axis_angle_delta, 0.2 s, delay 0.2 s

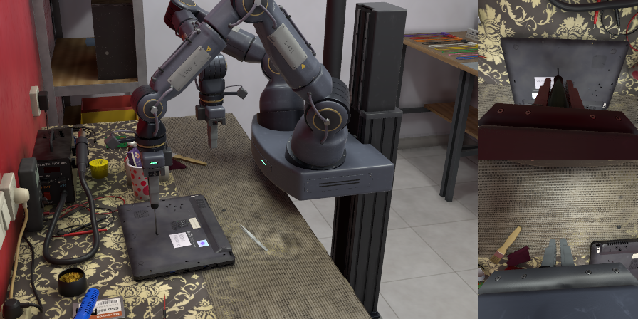R 305 -37 123, 0 0 -100, -7 100 0, 8. L 502 259 128, 0 0 -100, 0 -100 0, 26. Base. Camera 588 1452 747, -22 -89 -41, -97 23 1

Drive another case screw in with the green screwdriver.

right position: 0.0 0.0 0.0; gripper: 0.9
left position: 0.0 0.1 1.4; rotation: -0.41 -0.91 0.08 0.1; gripper: 0.0
base: 0.0 0.0 0.0
